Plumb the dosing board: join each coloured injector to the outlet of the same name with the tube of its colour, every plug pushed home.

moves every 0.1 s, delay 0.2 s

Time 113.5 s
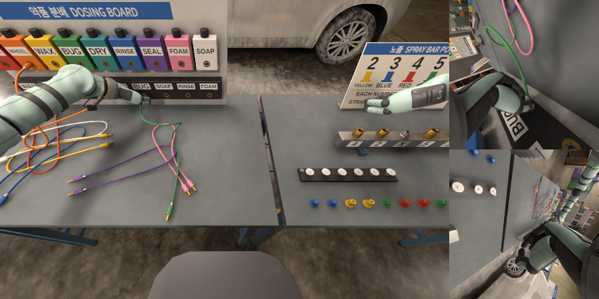C554 R589566326502560580405527482000t515531590i516548592m505537563e632573243 L423605382499560580405474519009t514469605i515447593m504450605e391560282 E500545

L496498498t500505500m501510495
Lt499500501m501509496
Lt500498501m501508497
L496499498t500498500m501506497
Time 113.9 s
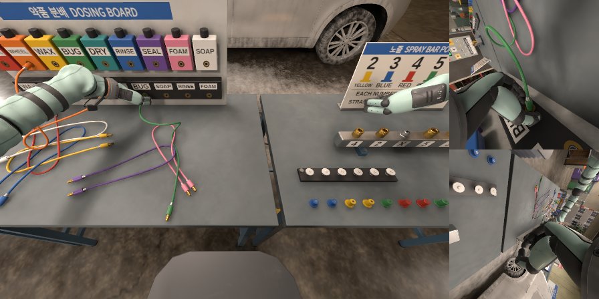C554 R589566326502560580405527482000t515531590i516548592m505537563e632573243 L424606382500560580405474520031t514492604i515446593m504453604e391560282 E500545

Lm500506497
Lm500505497
Lm500504497
Lm500503497
L497498498t499507499i500504499m501511487
L497489493500496500500t499508495i501507499m502515463
L497480488500490501500t499506494m501512459
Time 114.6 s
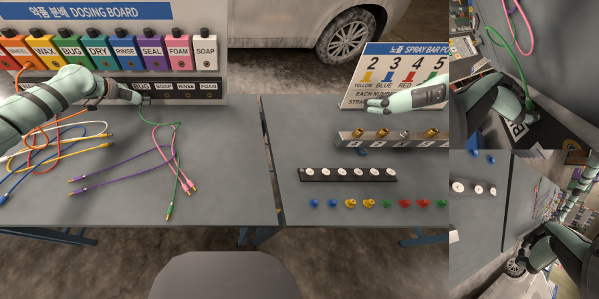C554 R589566326502560580405527482000t515531590i516548592m505537563e632573243 L423605382500560580405474519030t514490604i515445593m503451605e391560282 E500545

L499477481500483501500t499502494
L502479477500478500500t500497493
L503483473500476500500t500495493
L504488471500476500500t500495494e494465487
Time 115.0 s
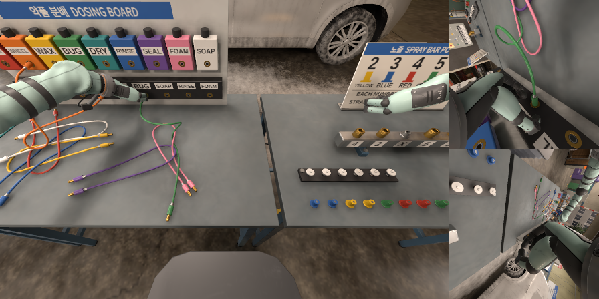C554 R589566326502560580406527482000t515531590i516548592m505537563e633573243 L423599378487560579404473505026t513497599i516452592m505464565e386552277 E500545

L506492471500476499500t500495496
L508494472500475499500t500495498
L510496473500475500500t500496499
L512498474500475500500t501495500
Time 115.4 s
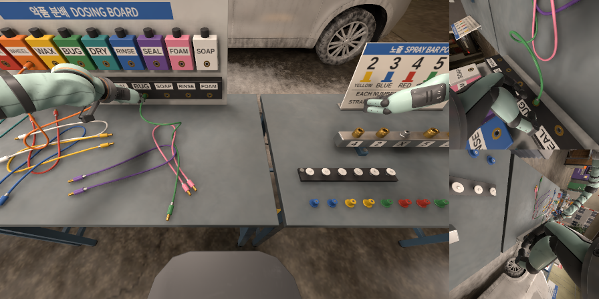C554 R589566327502560580405527482000t515531590i516548592m505537563e632573243 L424594365460560569408473471021t513491591i516452592m505463563e382538271 E500545

L514499474500474499500t501496500
L516500475500475499500t501496500
L517502475500475500500t500495500
L517503475500475500500t500495500
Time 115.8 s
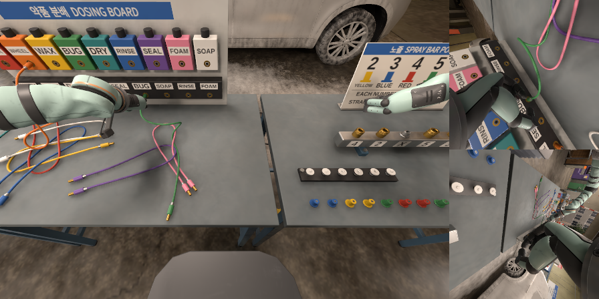C554 R589566327502560580406527482000t515531590i516548592m505537563e633573243 L428593353437560550426473439015t514485591i516453592m505463563e384539273 E500545

L517503475500475500500t501495500
L516503476499474500500t501495500e532497528
L516504476499474500500t501495500
L517504475499475500500t500495500
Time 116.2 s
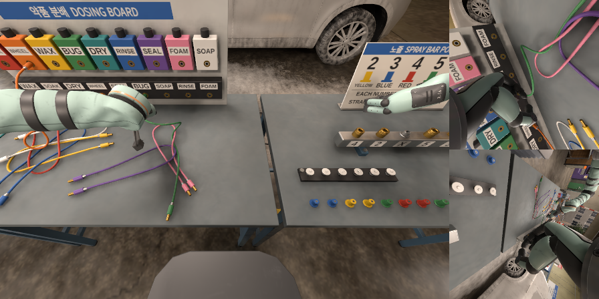C554 R589566327502560580406527482000t515531590i516548592m505537563e632573243 L435595342424560524453474416009t514479591i516453592m505463563e392541283 E500545

L517504475499475500500t500495500
L516503476499475500500t500495500
L515503476499475500500t500495500
L515503475499474500500t500496498i500504498m500500499
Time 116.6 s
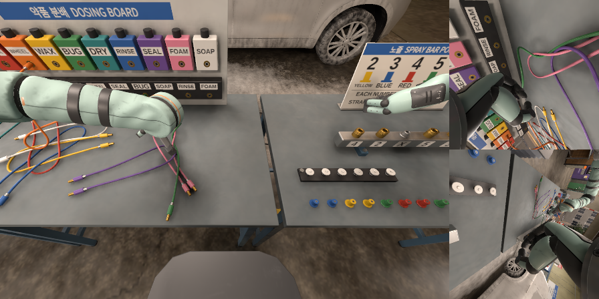C554 R589566327502560580406527482000t515531590i516548592m505537563e632573243 L442597331420560495487474404003t515473591i516453592m505463563e406536293 E500545

L514502475500474500500t500499500i499500500m500501500
L514502475500475499500i500499500
L514503476500475499500t500500501
L514503476499475499500
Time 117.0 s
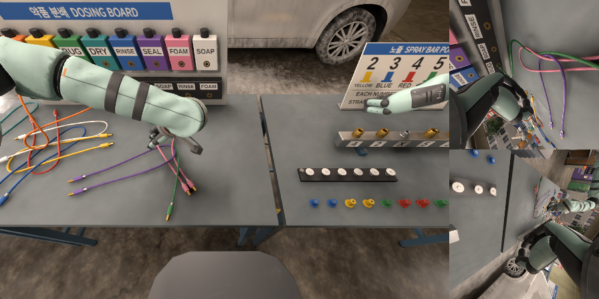C554 R589566327502560580405527482000t515531590i516548592m505537563e632573243 L448599321426559469519474405000t515469590i516454591m505463562e423527298 E500545

L513503475499475499500e521495502
L513504475500475500500e517498502
L512505475500475500500e514500502
L511507475500476499500
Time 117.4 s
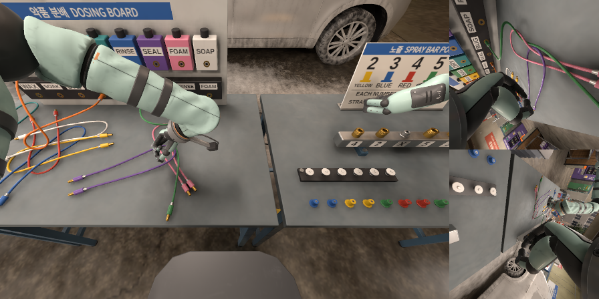C554 R589566327502560580405527482000t515531590i516548592m505537563e632573243 L456601308446560441556473422000t515469591i516453591m505464563e435522299 E500545

L509510476500476499500
L507513477499476500500
L504516480499479500500
L502518484500483500500
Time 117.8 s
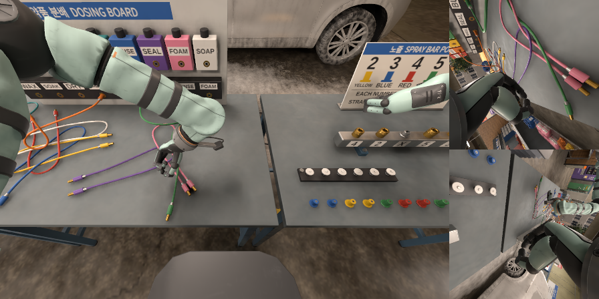C554 R589566326502560580405527482000t515531590i516548592m505537563e632573243 L461604298468560427578473444000t515469591i516452591m505464563e439522299 E500545

L500517488500489499500e494515504
L498514491e495516504
L498508495
hold
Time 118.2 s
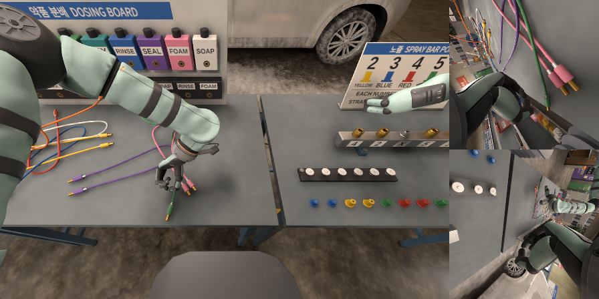C554 R589566326502560580405527482000t515531590i516548592m505537563e632573243 L464612289491559420592473470000t515469591i516452591m505464563e438527301 E500545

hold
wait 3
L498499499
hold
hold
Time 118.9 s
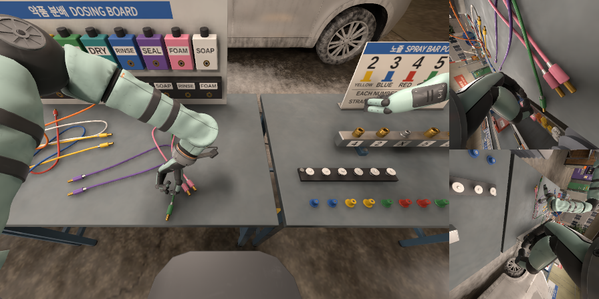C554 R589566326502560580405527482000t515531590i516548592m505537563e632573243 L464614288492559420592473470000t515469591i516452591m505464563e437529301 E500545

L499499499
hold
Lt499510508m500505504
Lt499515510m500501508
Lt499514509m499496511
Lt499509505m499495512
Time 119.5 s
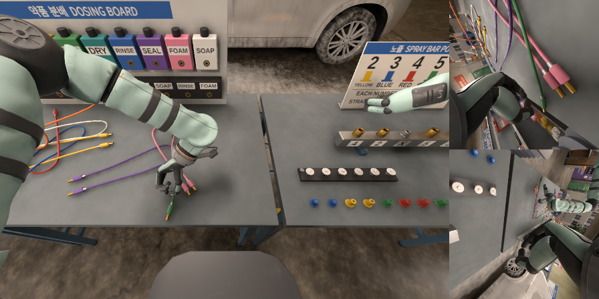C554 R589566326502560580405527482000t515531590i516548592m505537563e632573243 L464614288492559420592473470002t514473595i516452591m505467565e437529301 E500545

Lt499506503m499497510
Lt499504502m500499508
Lt500503502m500499507
Lm500498507
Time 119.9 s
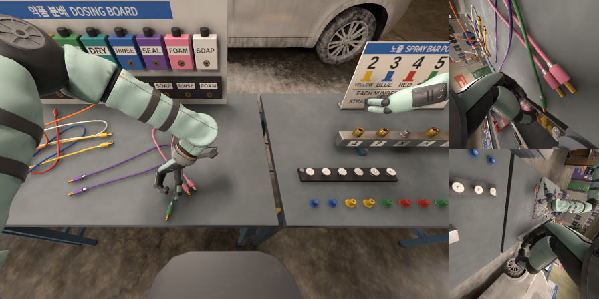C554 R589566326502560580405527482000t515531590i516548592m505537563e632573243 L464614288492559420592473470016t513485602i516452592m504463578e437529301 E500545

Lt500501501m500498507
Lm500498507
Lm500497507
Lm500497507
Lm500496507
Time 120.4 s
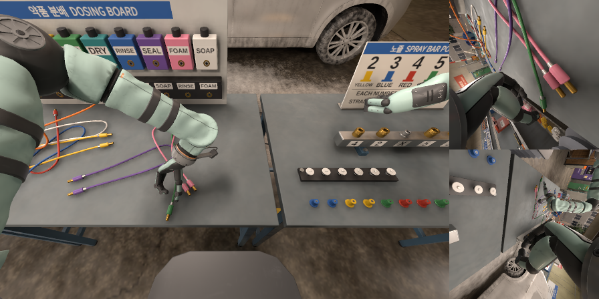C554 R589566326502560580405527482000t515531590i516548592m505537563e632573243 L464614288492559420592473470020t513489604i516452592m504461589e437529301 E500545

Lm500496507
L499501497m500495506
L499504496501499500500m499495506
L500507494m499495506
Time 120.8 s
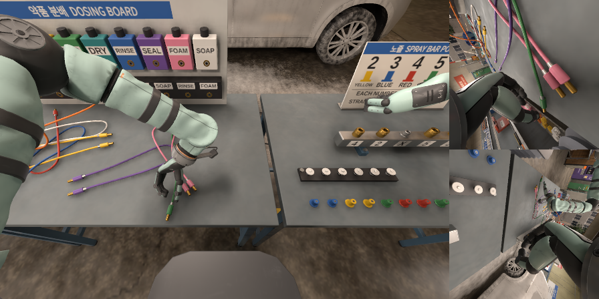C554 R589566326502560580405527482000t515531590i516548592m505537563e632573243 L464614288492559420592473470021t513489605i516452592m504458598e437529301 E500545

L500509493
L499510493
L499510494
L499509495
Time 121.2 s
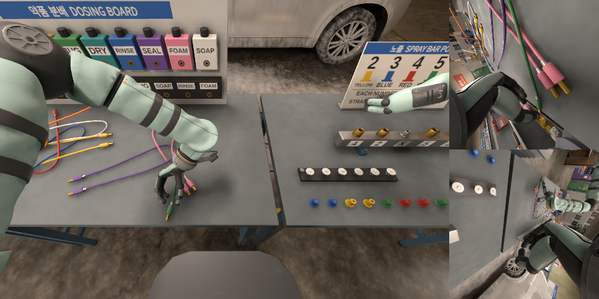C554 R589566326502560580405527482000t515531590i516548592m505537563e632573243 L464618286492560420592473471024t513489605i516452592m503452605e437532302 E500545

L498507495
L498505496
L499503497
hold
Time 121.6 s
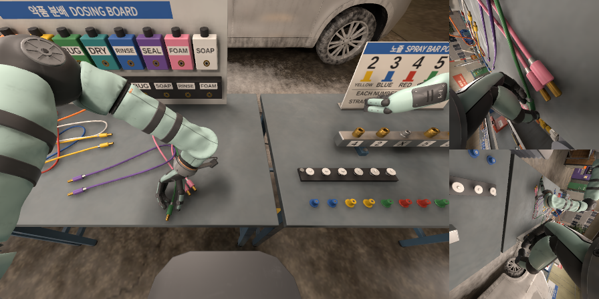C554 R589566326502560580405527482000t515531590i516548592m505537563e632573243 L463622284492560420592473471024t513489605i516452592m503451606e438535303 E500545

hold
hold
Lt500487500
Lt501475498
Lt502470494
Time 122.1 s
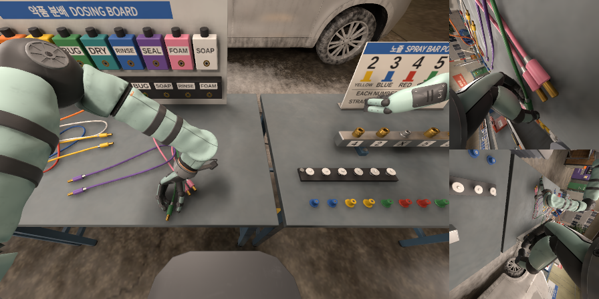C554 R589566326502560580405527482000t515531590i516548592m505537563e632573243 L463623283492560420592473471024t513489605i516452591m503451606e438536303 E500545

Lt503474493
Lt504469486m501500499
Lt504466482
Lm502504497
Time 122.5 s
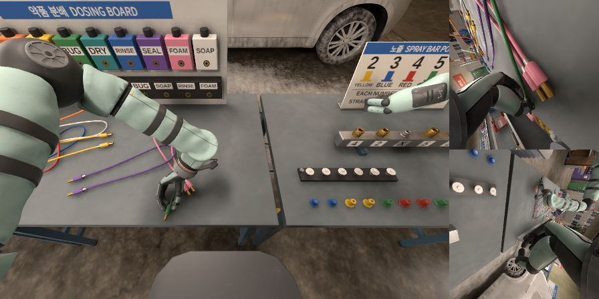C554 R589566326502560580405527482000t515531590i516548592m505537563e632573243 L464623283492560420592473471008t513471604i515450592m503450606e438536303 E500545

Li501506499m501508496
Lt504472484m501511495
hold
hold
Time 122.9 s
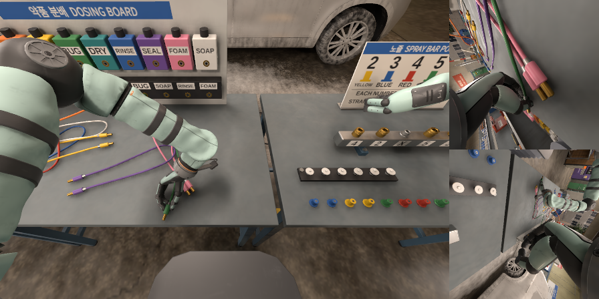C554 R589566326502560580405527482000t515531590i516548592m505537563e632573244 L463623284492560420592473471007t513466603i515447592m504446606e438536303 E500545

L499491501500505501500
L500481503499511501500
L502476504499518500500e512484497
L504476503498524500500e514486497
L504476502498527501500e516487497
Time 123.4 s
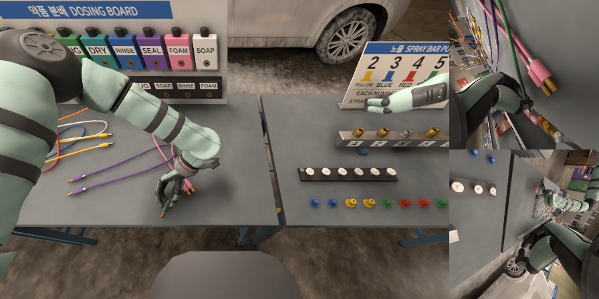C554 R589566326502560580406527482000t515531590i516548592m505537563e632573243 L464619284485559421589474464006t514466604i516447592m504447606e440532302 E500545

L503477501497527502500
L504478501495527503500e524481493
L504477501495527505500e527477490
L505478500495526506500
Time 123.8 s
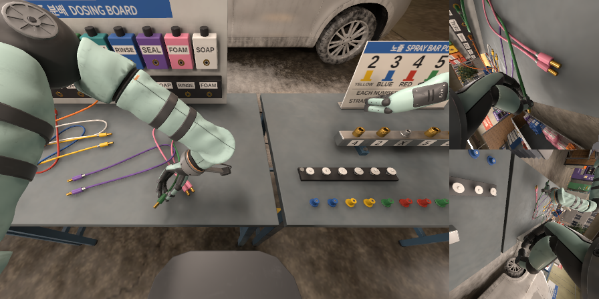C554 R589566326502560580405527482000t515531590i516548592m505537563e632572243 L464608286455556430569473433006t514466603i516447593m504447606e446525300 E500545

L505478500495526507500
L504478500495526507500
L504479501496526508500e515490492
L505480503497526508500e512491493
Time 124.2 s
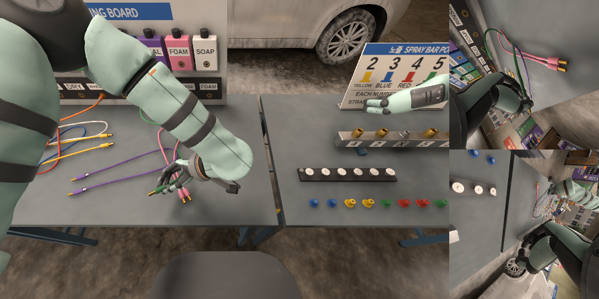C554 R589566327502560580405527482000t515531590i516548592m505537563e632573244 L466600288426546451540472413006t514466603i516447593m504447606e457517297 E500545

L505480504498526508500e513487490
L504481506499526508500e513485488
L504482509500526508500e506489492
L506483515501526505500
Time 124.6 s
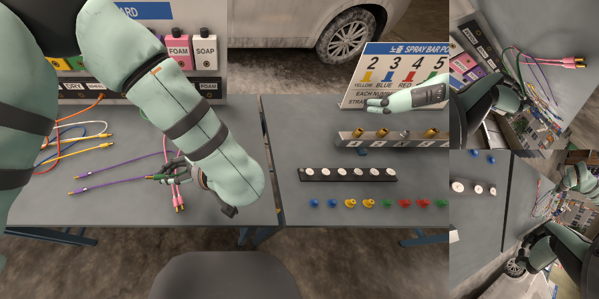C554 R589566327502560580405527482000t515531590i516548592m505537563e632573243 L467591290409536479510470405006t514466603i516447593m504447606e463511292 E500545

L509484521500527502500
L514484530499527499500e468502509
L518485537499527498500
L519485540499527497500e443538523
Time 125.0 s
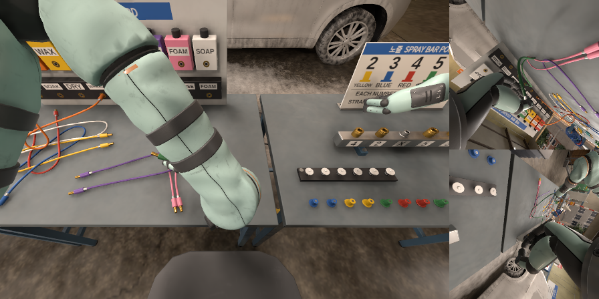C554 R589566327502560580405527482000t515531590i516548592m505537563e632573244 L471583299406527522470469410006t514466603i516447593m504447606e460508291 E500545

Re500501500 L516486540499527497500e431561525
L509486540499527497500e427575516
L502486539500526498500e430570503
L495485536500526498500e437548489
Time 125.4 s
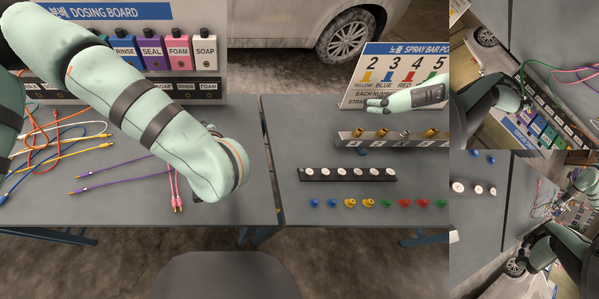C554 R589566327502560580405527482000t515531590i516548592m505537563e632573244 L481577317424531556436468430006t514466603i516447593m504447606e437522299 E500545

L491484531499527498500e440522478
L487483523499528499500e442505470
L484483513499528499500
L483486497498527498500
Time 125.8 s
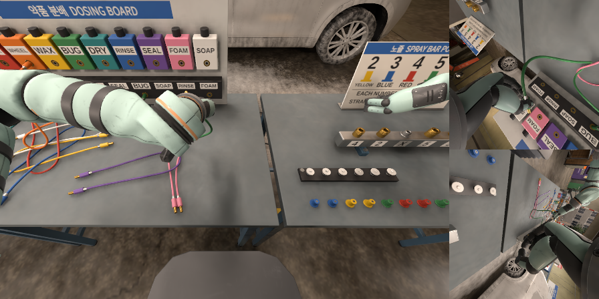C554 R589566326502560580406527482000t515531590i516548592m505537563e632573243 L482572332448535578415470457006t514466603i516447593m504447606e410541295 E500545

L484489482498524498500
L488491472497516498500
L493492470497509499500
L497496480497504499500
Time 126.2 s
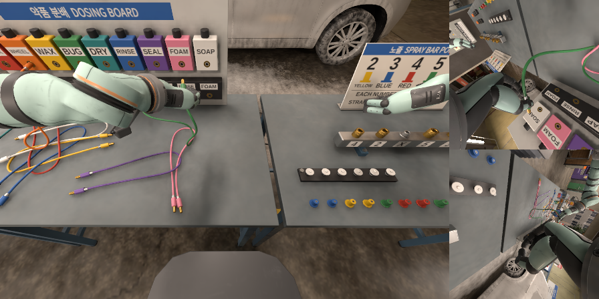C554 R589566327501560580405527482000t515531590i516548592m505537563e632573243 L477566335483537591405470494006t514466603i516447593m504447606e389539280 E500545

hold
L500499499
hold
L499499498500500500500
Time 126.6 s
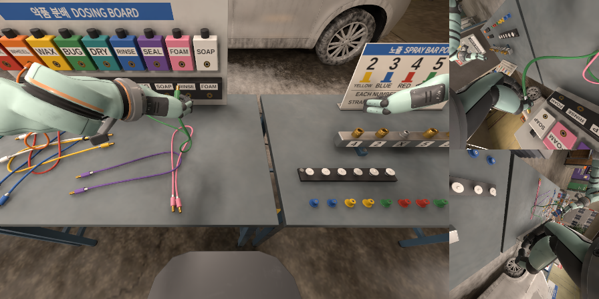C554 R589566327502560580405527482000t515531590i516548592m505537563e632573244 L474564326494540591404471507006t514466603i516447593m504447606e384536274 E500545

B500501500
B502509500
B505521500
B508533500
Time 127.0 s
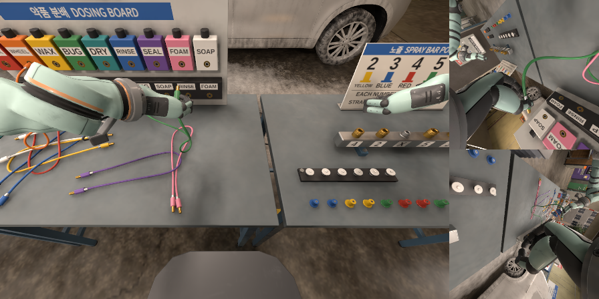C554 R589566327502560580405527482000t515531590i516548592m505537563e632573243 L474564326494541591404471507006t514466603i516447593m504447606e384536273 E500545

B510543500
B512552500
B513558500
B514561500
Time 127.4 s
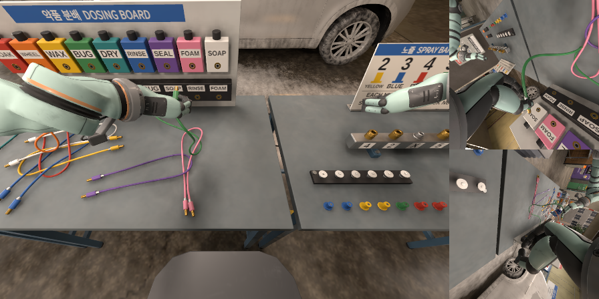C554 R588567327501560580405527482000t515531590i516548592m505537563e631573244 L473564326494541591404471506006t514466603i516447593m504447606e382536273 E500545

B514560500
L501498499 B513556500
B511550500
B509541500
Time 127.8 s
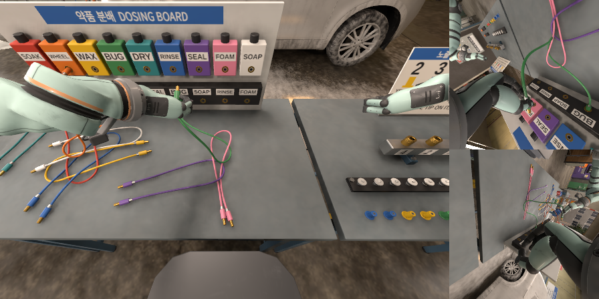C554 R589566327502560580406527482000t515531590i516548592m505537563e633573244 L474564326494541591404471507006t514466603i516447593m504447606e384536273 E500545

B507530500
B505518500
hold
hold
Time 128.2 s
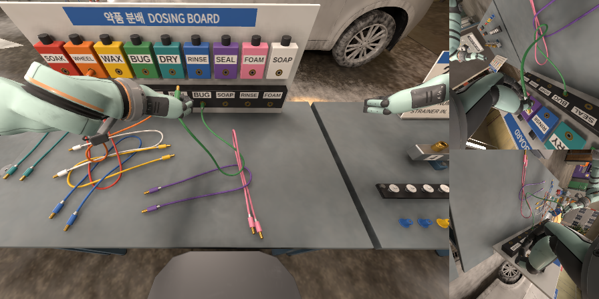C554 R590566326502560580406528482000t515531590i516548592m505537563e634573243 L475564326494541591404472507006t514466603i516447593m504447606e386536273 E500545

hold
hold
hold
hold
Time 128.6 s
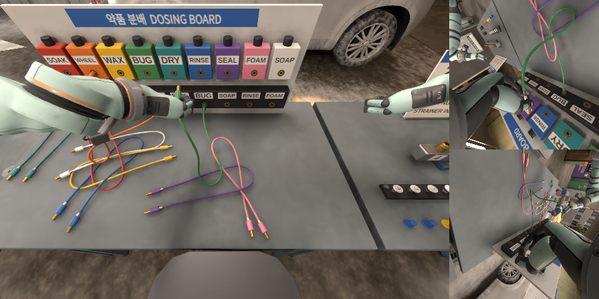C554 R589567327502560580405527482000t515531590i516548592m505537563e632573243 L474564326494541591404471507006t514466603i516447593m504447606e383536274 E500545

hold
hold
hold
hold
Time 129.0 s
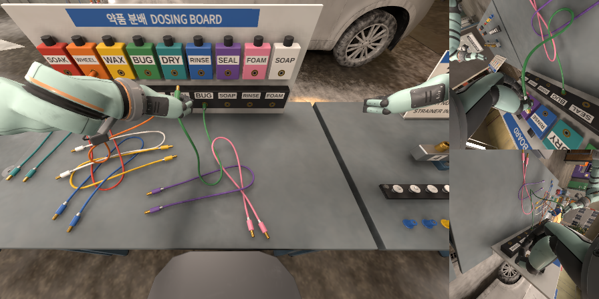C554 R589566327502560580406527482000t515531590i516548592m505537563e633573243 L474564326494541591404471507006t514466603i516447593m504447606e384536273 E500545

hold
L487503511499500500500
L473507522497500500500
L459512519495500500500
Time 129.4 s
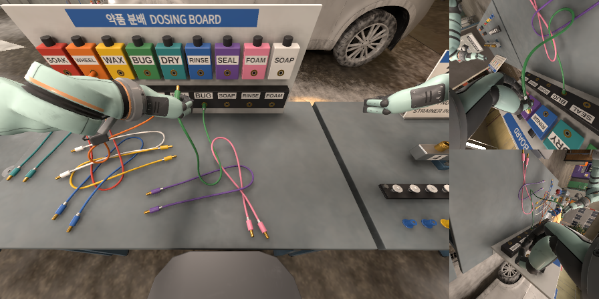C554 R589566327502560580405527482000t515531590i516548592m505537563e632573244 L474564326494541591404471507006t514466603i516447593m504447606e384536274 E500545

L450515513493500500500
L447513513491500500500
L449508518491500500500
L460500531492499501500
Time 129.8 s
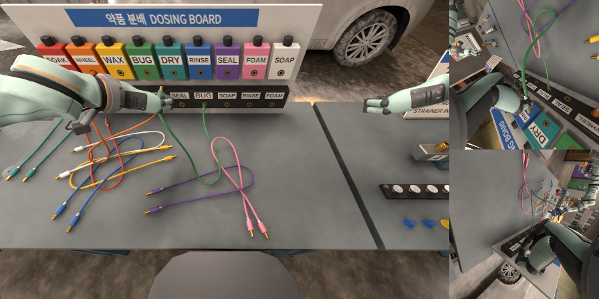C554 R589566327502560580406527482000t515531590i516548592m505537563e632573243 L458569334494547588404472509006t514466603i516447593m504447606e377535261 E500545

L472495543492500501500
L487501543
L497508537498500500500
L500507526
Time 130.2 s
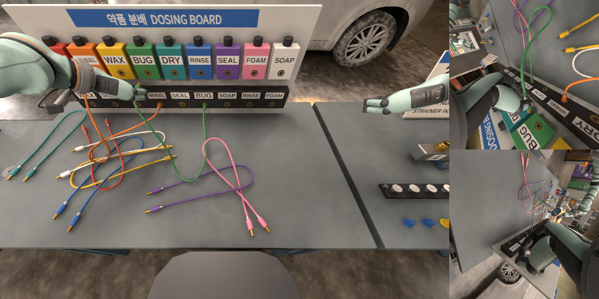C554 R589566327502560580406527482000t515531590i516548592m505537563e633573244 L440571348494559581404473512006t514466603i516447593m504447606e376535260 E500545

L501503517
L502500508
hold
hold
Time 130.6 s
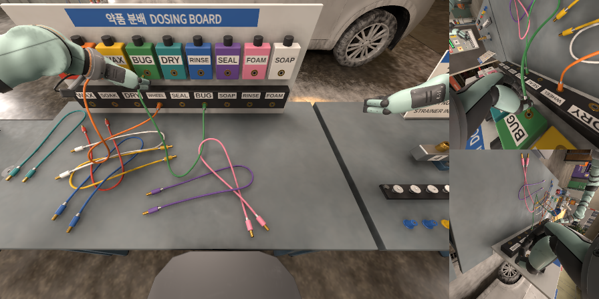C554 R589566326502560580406527482000t515531590i516548592m505537563e632573243 L439575361494560579404474513006t514466603i516447593m504447606e381540269 E500545

hold
hold
hold
L500498498
hold
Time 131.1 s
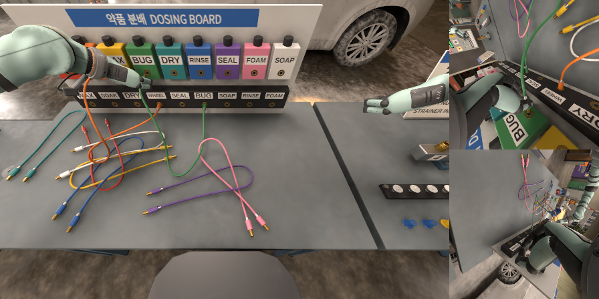C554 R589566327502560580406527482000t515531590i516548592m505537563e632573243 L440575361494560580404473513006t514466603i516447593m504447606e381540270 E500545

hold
hold
L501498503499503500500
L502498506499505500500
L501499506500504500500
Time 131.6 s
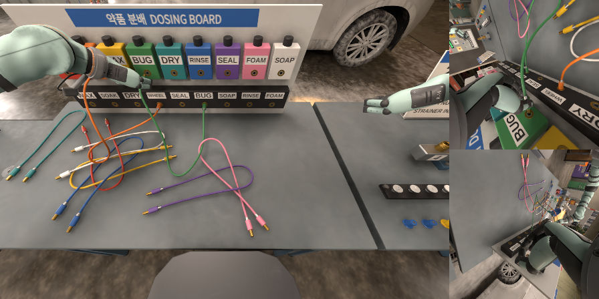C554 R589566327502560580406527482000t515531590i516548592m505537563e632573243 L440575361494560580404473513006t514466603i516447593m504447606e381540270 E500545

L500499504
L500498503
L500498503
L500498503
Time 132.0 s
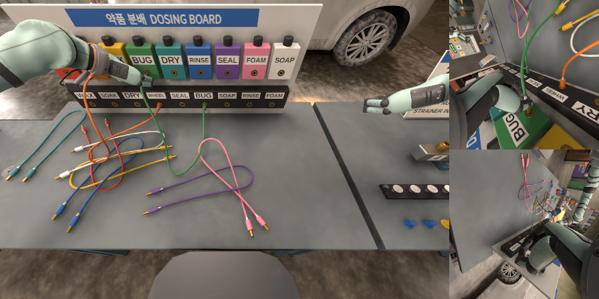C554 R589566327502560580406527482000t515531590i516548592m505537563e632573243 L440575364498561579405473518006t514466603i516447593m504447606e383541273 E500545

L500498503e504498505
hold
Lt504472484
hold
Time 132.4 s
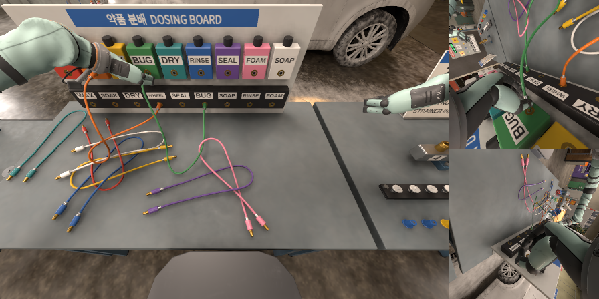C554 R589566327502560580406527482000t515531590i516548592m505537563e632573244 L441575366498561580405473518006t514465603i516446593m504447606e384541274 E500545

Lt503473484
Lt502473484i500505499
L499499503t501473484
L498500505
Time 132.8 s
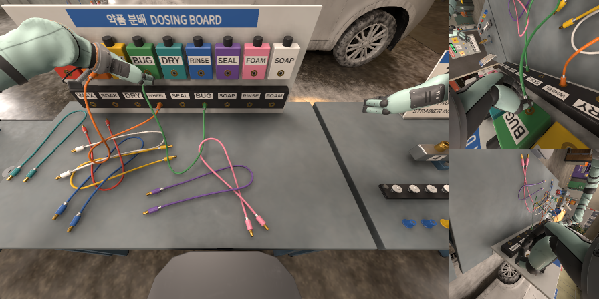C554 R589567327502560580406527482000t515531590i516548592m505537563e632573244 L441575366498561580405473518006t515465603i516446593m504447606e384541274 E500545

L498500506
L498500507
L498500508
L497500508
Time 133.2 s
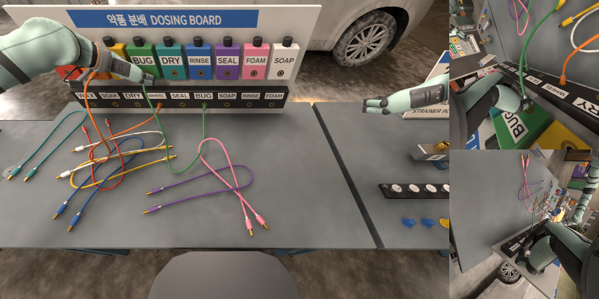C554 R589567327502560580406527482000t515531590i516548592m505537563e632573244 L440575368498560580405473518006t515464603i516445592m504446606e384542276 E500545

L496501509
L496502511
L496502513
L495503514
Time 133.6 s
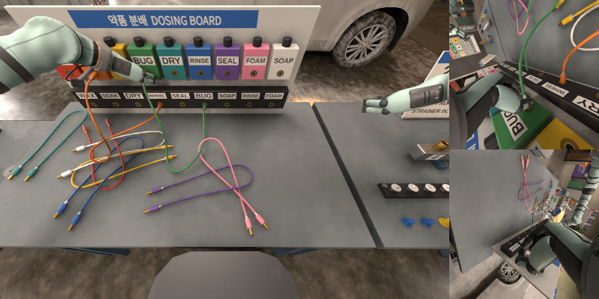C553 R589567328502560580405527482000t515531590i516548592m505537563e632574245 L440575370499561580405473519006t515464603i516444591m504446606e385543278 E500545

L496503512
Lt503475485
hold
Lt502475485
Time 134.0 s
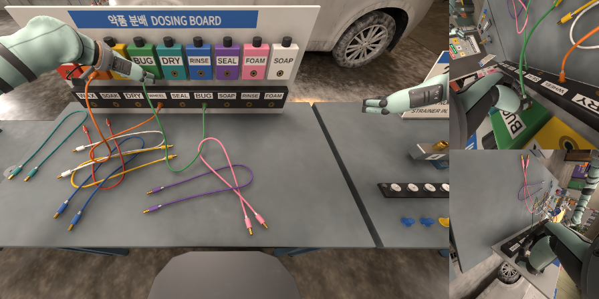C553 R589567328502560580405527482000t515531590i516548592m505537563e632574246 L440575371499561580406473519006t515463603i516444591m504445606e386543279 E500545

hold
L497501506t501475485
L497500503i500504501
L498500500
L498499497
hold
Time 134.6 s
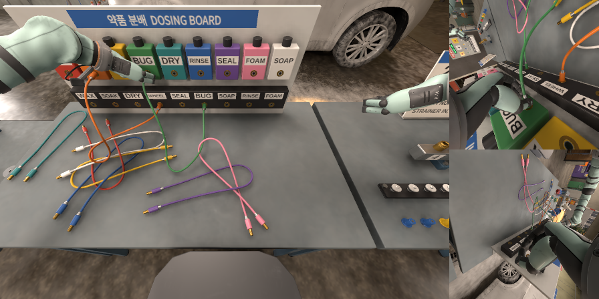C553 R589567327502560580405527482000t515531590i516548592m505537563e632573245 L440575370499560580405473519006t515463603i516444591m504445606e385543278 E500545

Lt503475485
L499499498
hold
Lt500491495i500501500m500501500
